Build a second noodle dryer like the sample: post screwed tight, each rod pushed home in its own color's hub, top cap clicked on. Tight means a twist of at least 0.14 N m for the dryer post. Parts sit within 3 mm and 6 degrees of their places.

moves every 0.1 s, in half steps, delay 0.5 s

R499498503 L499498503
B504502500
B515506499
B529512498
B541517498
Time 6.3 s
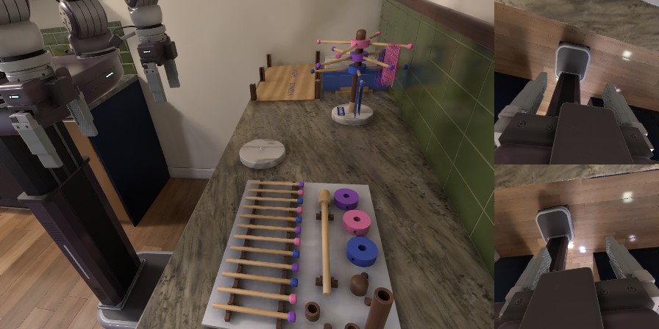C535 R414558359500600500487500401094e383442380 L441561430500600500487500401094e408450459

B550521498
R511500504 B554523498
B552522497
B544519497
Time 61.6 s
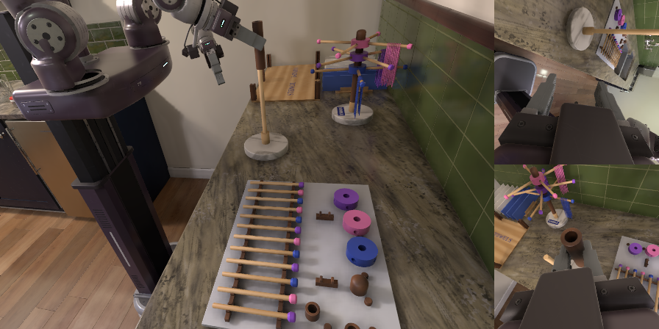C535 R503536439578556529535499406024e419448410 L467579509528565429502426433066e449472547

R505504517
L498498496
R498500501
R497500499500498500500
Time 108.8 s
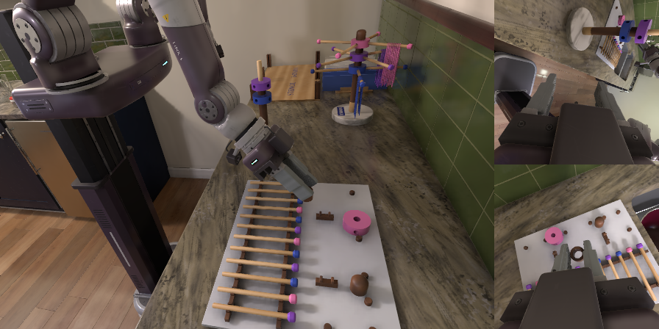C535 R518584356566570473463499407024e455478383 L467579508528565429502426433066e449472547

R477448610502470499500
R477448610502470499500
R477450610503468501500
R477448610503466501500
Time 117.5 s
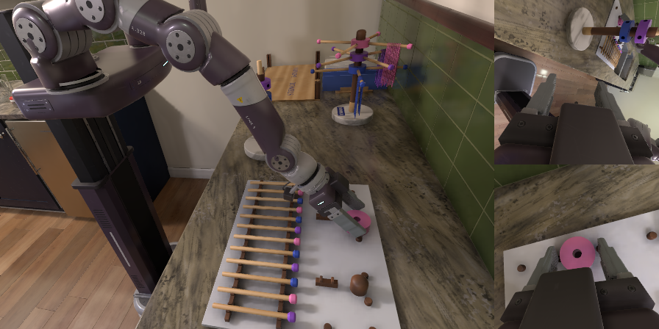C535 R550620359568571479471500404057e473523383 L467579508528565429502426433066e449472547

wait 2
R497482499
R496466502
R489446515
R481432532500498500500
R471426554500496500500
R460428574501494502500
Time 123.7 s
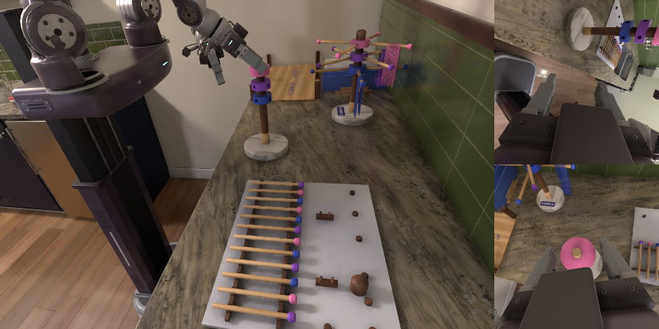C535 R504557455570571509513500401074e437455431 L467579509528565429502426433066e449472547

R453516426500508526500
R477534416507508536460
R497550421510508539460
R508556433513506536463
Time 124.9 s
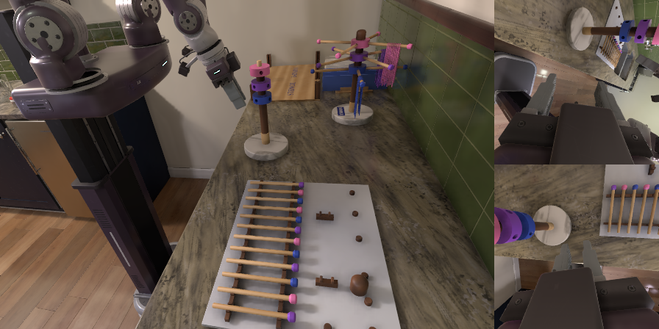C535 R489575421531595506498507400023e440459412 L467578509528565429502426433066e449472547

R515572424497512528500
R521576421497512529500
R522574423502510530500
R519570427504508529500
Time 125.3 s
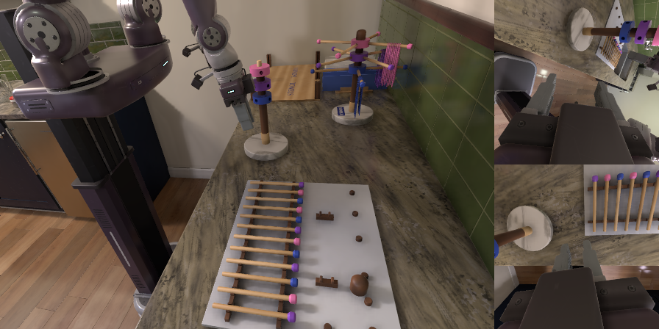C535 R492585411517598502491504400023e455465408 L468579509528565429502426433066e449472547

R514562437504506524500
R509542455503504516500
R506524473501502508500
R502510490
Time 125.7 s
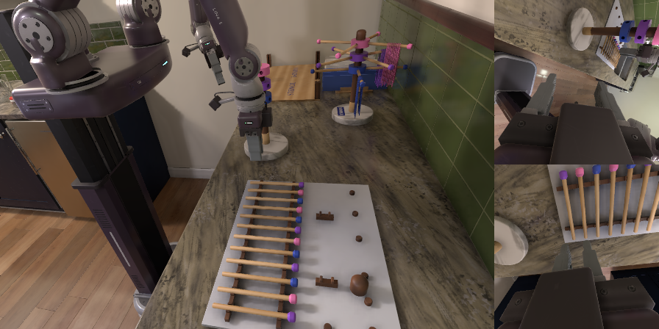C535 R497601395495600501482500402023e469481398 L468579509528565429502426433066e449472547

hold
hold
hold
hold
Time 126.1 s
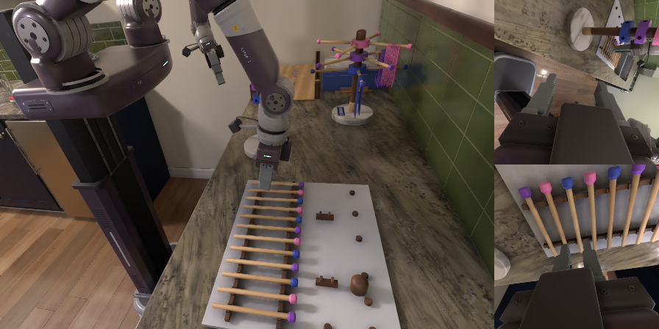C535 R499611385481598504479500402023e474496390 L468579508528565429502426433066e449472547

R499516498500500500497
R499532498500500500497
R497544499
R499544498
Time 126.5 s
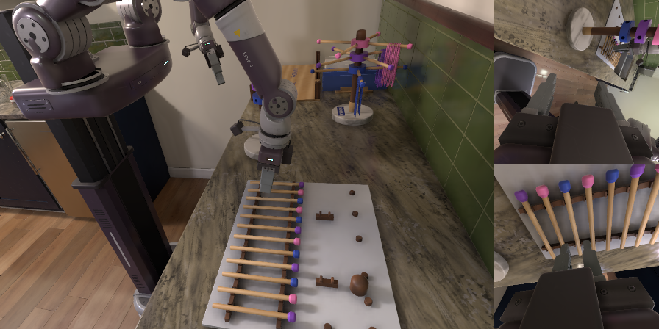C535 R499611385481598504479500402023e474496390 L467579509528565429502426433066e449472547

R497536499
R497522499
hold
R497502499
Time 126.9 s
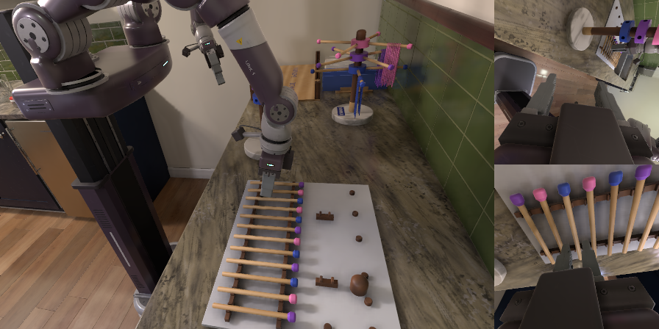C535 R499617385481598504479500402020e475502390 L467579509528565429502426433066e449472547

hold
hold
R500498500500500500480
hold
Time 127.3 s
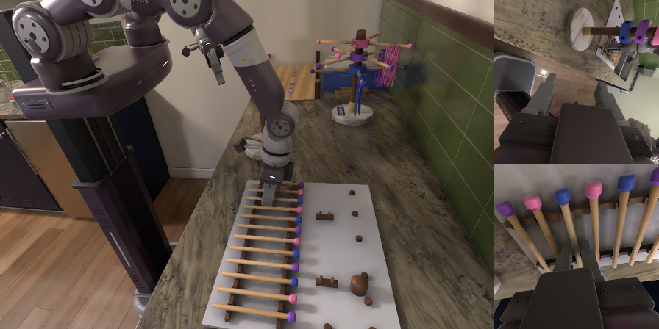C535 R499623385481598504479500402020e476507390 L467579509528565429502426433066e449472547

R497498499
hold
hold
hold
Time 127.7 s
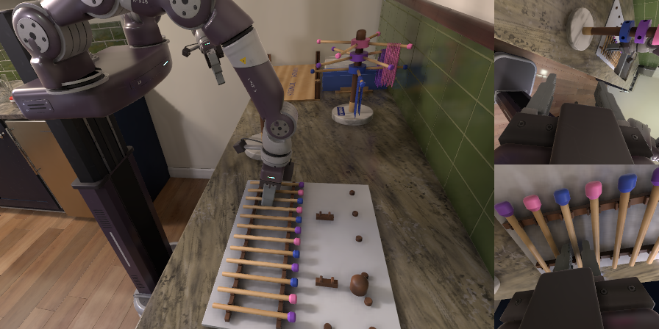C535 R500623385481598504479500402015e476507390 L467579509528565429502426433066e449472547

R497482499500502500500
R496466502499506498500
R492450512497520497500
R483444527494538496500
R479444542493558494500
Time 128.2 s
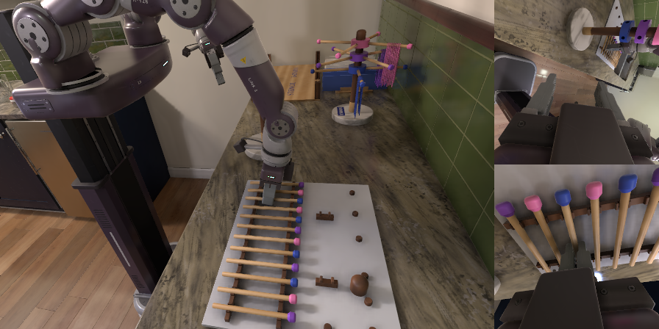C535 R499623385481598504479500402008e476507390 L467579509528565429502426433066e449472547

R472450556493574494500
R470452561495582493500
R470454561497584493500
R470454561499586494500
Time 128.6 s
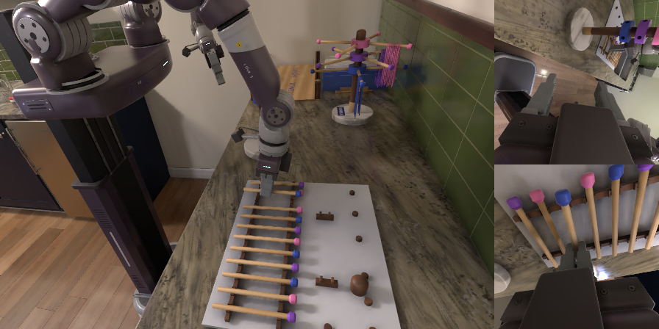C535 R498614387484599504465498406008e474496392 L467579508528565429502426433066e449472547

R470454563502584495500
R473452564505584496500
R476452567508582499500
R480452570511584500500
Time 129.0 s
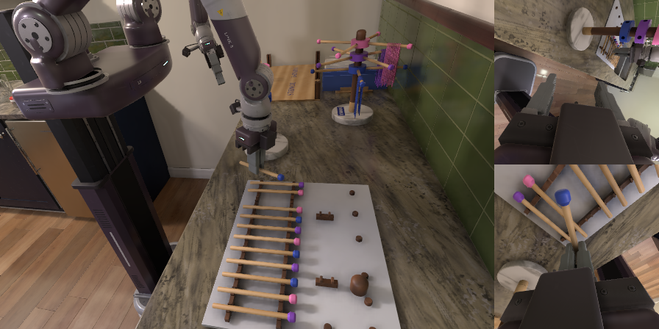C535 R492604400493600505420498441008e469483399 L467579509528565429502426433066e449472547

R483452572513584499500
R487454571514578503500
R494458568515570504500
R504468559512552503500
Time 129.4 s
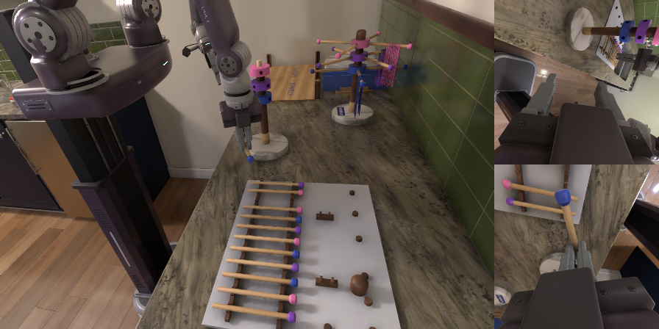C535 R487594414501600509400501498008e462472407 L467579509528565429502426433066e449472547

R510480548508532503500
R511490530505514502500
R512494517
hold
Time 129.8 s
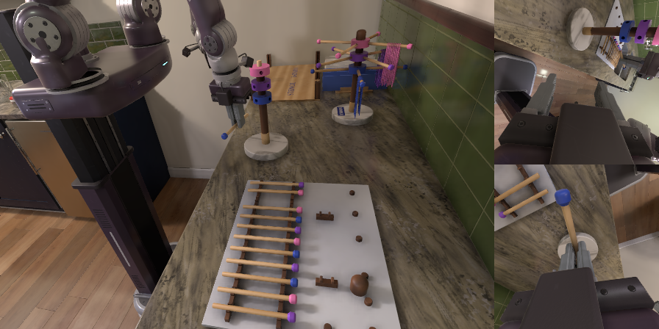C535 R484585429507599515415498553008e455464415 L467579509528565429502426433066e449472547

R500498500
hold
hold
hold
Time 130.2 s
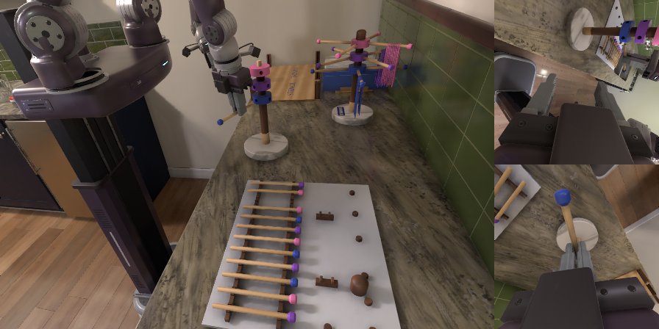C535 R487582436508598518424495564008e455462419 L468579509528565429502426433066e449472547

R499498503500502500500
R500498504
R502498506
R505498507502500499500
R505498507
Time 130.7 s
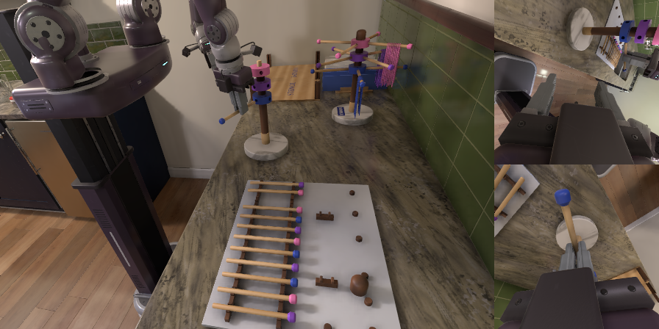C535 R487582436508598518424495564008e455462419 L467579509528565429502426433066e449472547

R505498507
R505498507
R505498507
R506498508
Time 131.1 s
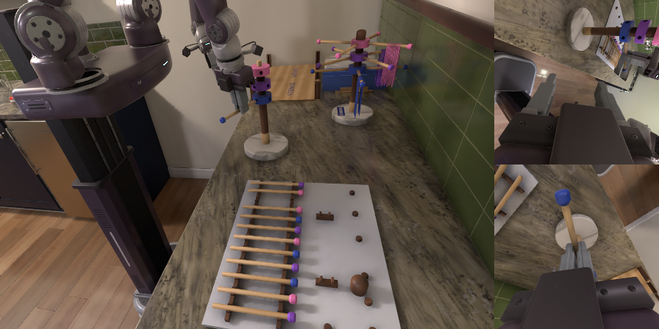C535 R488582438508598518424494565008e456462420 L467579509528565429502426433066e449472547

R506498508
R506498508
R504498505
hold
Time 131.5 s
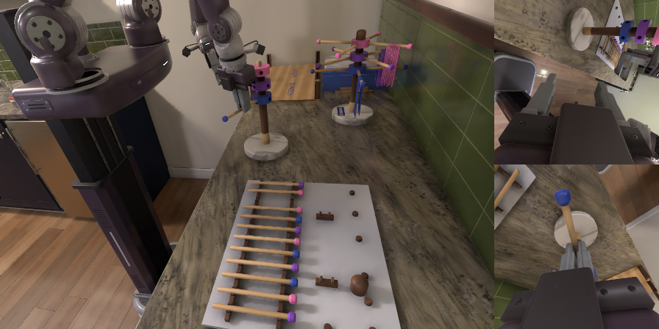C535 R490582440508598518424494565008e456463421 L467579509528565429502426433066e449472547

hold
R504498494499490498500
R511498489498474496500
R523498483498452494500
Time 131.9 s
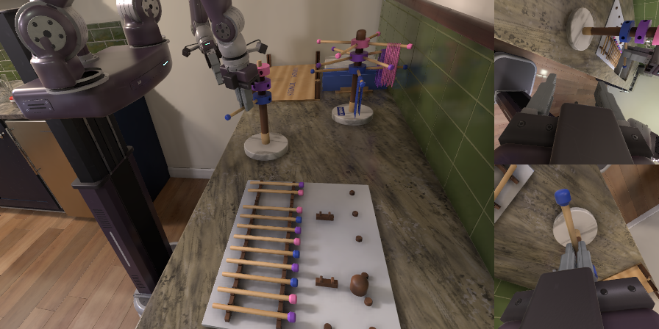C535 R491582442508598518424494565008e457463422 L467579509528565429502426433066e449472547

R535498481497434493500
R545498483499424492500
R549498488499418492500
R551498498500416489500
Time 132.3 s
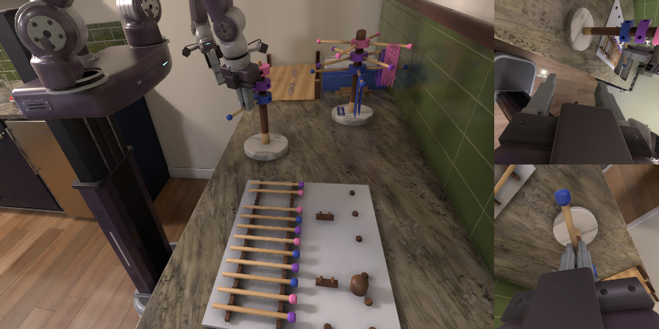C535 R493582441508598518419495558008e458464421 L467579509528565429502426433066e449472547

R550498505502418488500
R543498510502424490500
R537498515503430492500
R531498517506440493500
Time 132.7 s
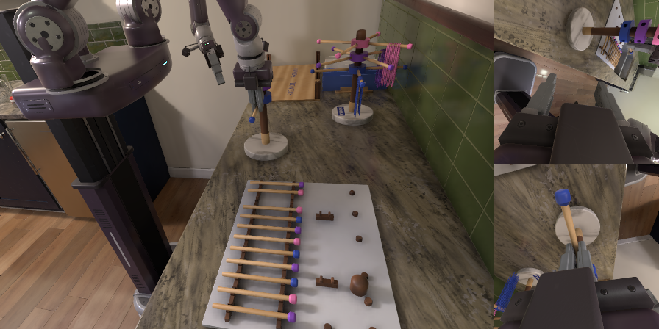C535 R502582437501598519400500506008e463468418 L467579509528565429502426433066e449472547

R522500517507450497500
R517500514506460498500
R512500512504468498500
R506498508504478500500
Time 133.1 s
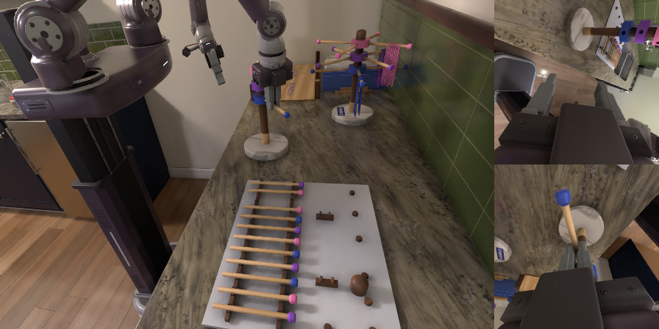C535 R512582440496598520413506451008e468475419 L467579509528565429502426433066e449472547

R502498506504488500500
hold
hold
hold
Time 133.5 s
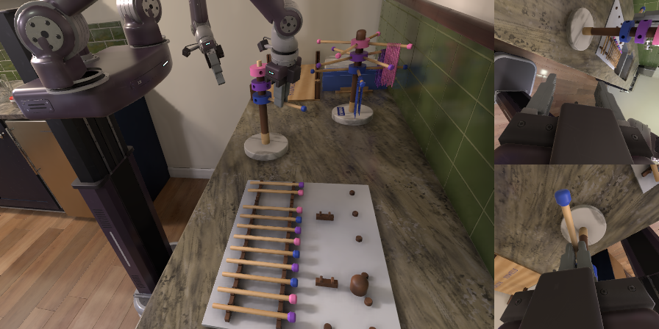C535 R516582443491597521433510426008e471481420 L468579509528565429502426433066e449472547

R496498500
R494498501
R494498501
R494498501500500500515
hold
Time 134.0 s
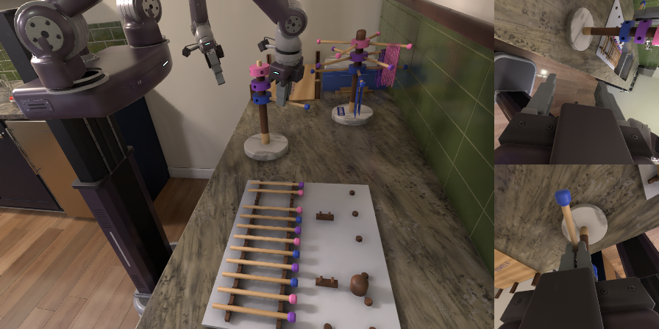C535 R517582444489597522437511423008e471482420 L467579509528565429502426433066e449472547

hold
hold
R499496498
R498484496
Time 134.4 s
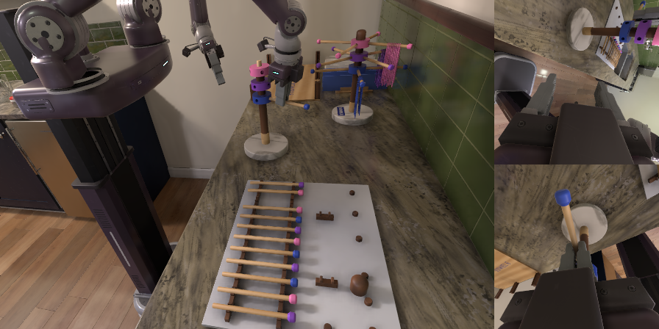C535 R517582444489597522437511423012e471482420 L468579509528565429502426433066e449472547

R496470491500498500500
R491460473500496500500
R485460450497492499500
R478480423494486496500
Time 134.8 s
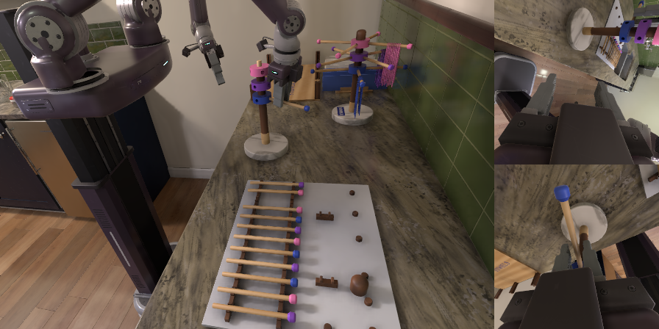C535 R516582445489597522437511423023e471482420 L467579509528565429502426433066e449472547

R473504401494482496500
R470528389492480497500
R470544389492480497500
R469558392492480497500
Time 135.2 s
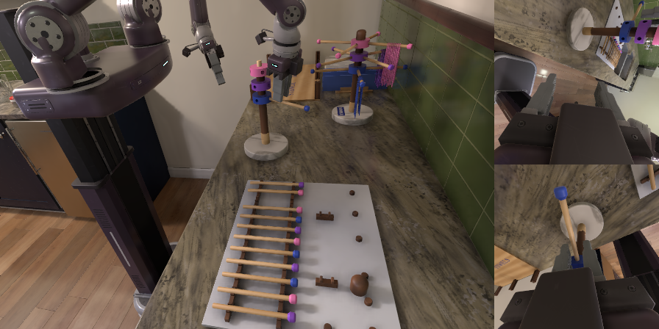C535 R515575439489597521440510421023e469475417 L467579509528565429502426433066e449472547

R470564393491480499500
R471566397492482501500
R470566395492482501500
R468566394494482502500
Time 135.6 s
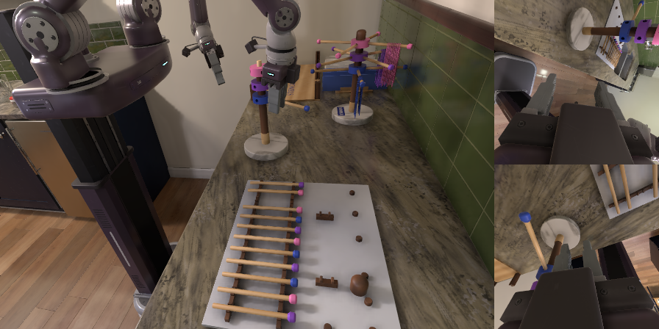C535 R509580418489598515451508413023e468473407 L467579509528565429502426433066e449472547

R468566396495482504500
R470564400495484504500
R471558408495484504500
R478544429497488503500
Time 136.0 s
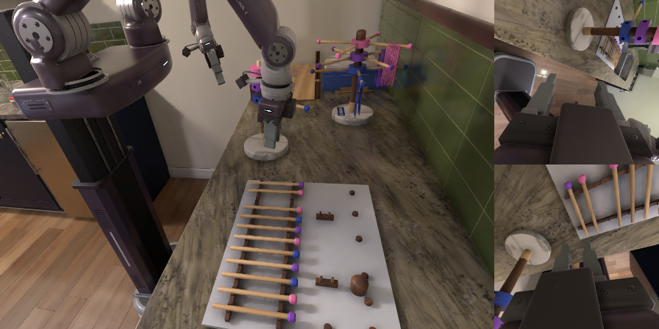C535 R504594396487599509464504407023e471481396 L467579509528565429502426433066e449472547

R484530452497492503500
R492514477
R497504493
hold
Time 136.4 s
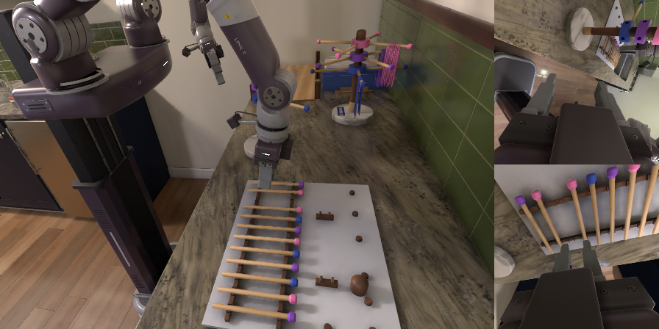C535 R498607375483598506475502403023e472492383 L467579508528565429502426433066e449472547

hold
R497516499
R497532499
R497544499
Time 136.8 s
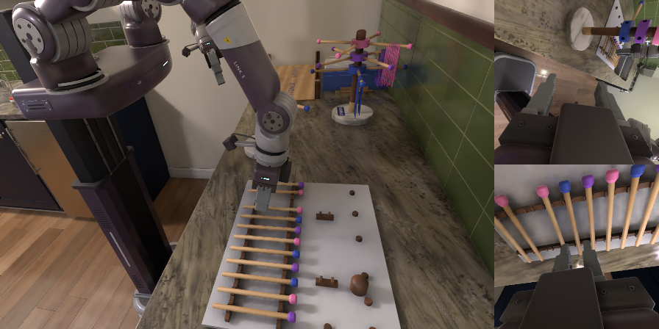C535 R496611369481598504479500402023e472496379 L467579508528565429502426433066e449472547

R499546498
R497536499
R498522501
R498510501
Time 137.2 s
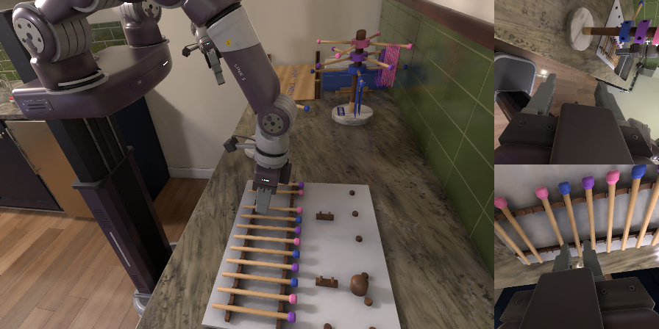C535 R496615369481598504479500402023e473499379 L467579509528565429502426433066e449472547

hold
hold
R497498499499500498477
hold
